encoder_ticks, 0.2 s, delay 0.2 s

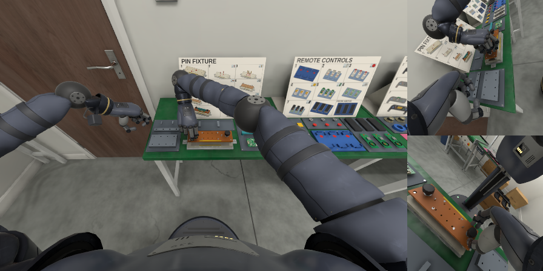R joints 83 -14 -93 32 111 -114 -143, 508 51 875, -1 2 -100, -98 -22 1, 31, tips 15 24 124, 24 70 126, 7 70 125, -10 40 66, -22 39 59. L joints 64 71 -63 111 94 -59 -19, 493 263 925, 0 0 -100, -58 81 -1, 11, tips 18 -28 106, 17 -66 108, 7 -43 74, -10 -40 66, -21 -39 59. Torso joints 642. Base. Head 0 52. Camera 125 1 1347, 62 0 -79, 0 -100 0
2996,1889,984,2416,3309,752,422,31,15,24,124,24,70,126,7,70,125,-10,40,66,-22,39,59,2772,2851,1335,3310,3122,1371,1830,11,18,-28,106,17,-66,108,7,-43,74,-10,-40,66,-21,-39,59,642,0,0,2048,2048,2640

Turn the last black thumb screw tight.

3000,1876,974,2407,3292,742,400,23,15,28,124,24,64,125,7,65,125,-10,40,66,-21,39,59,2771,2852,1335,3309,3123,1373,1828,12,17,-28,106,17,-66,108,7,-43,74,-10,-40,66,-21,-39,59,643,0,0,2048,2046,2640
